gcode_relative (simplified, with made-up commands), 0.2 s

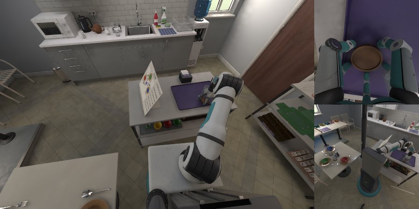R 627 -361 118, 0 0 -100, 86 -51 0, 93, tips 0 -55 146, 52 -17 146, 32 44 146, -32 44 146, -52 -17 146. Base. Head -5 54. Camera 16 178 947, 58 -5 -81, -9 -100 0

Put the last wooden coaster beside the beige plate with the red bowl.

G91 G1 X0.4 Y-0.3 Z-0.5 A0.0 B-0.1 C-0.5 S94.5
